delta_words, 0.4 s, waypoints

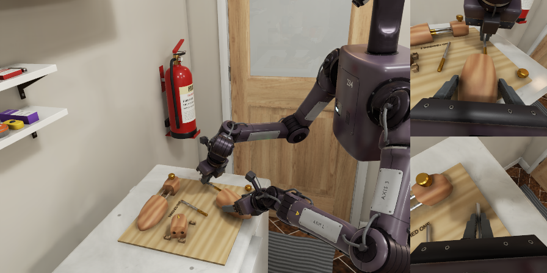R -45 708 1140, -34 86 38, 75 0 66, 9. L 58 718 994, -55 50 67, 77 0 64, 84. Base. Camera 752, -3 42 91, 100 7 0

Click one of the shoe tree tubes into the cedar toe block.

R right 1 down 3 near 1 cw 1 close 9 L down 1 tipaway 0 close 10 B500500500
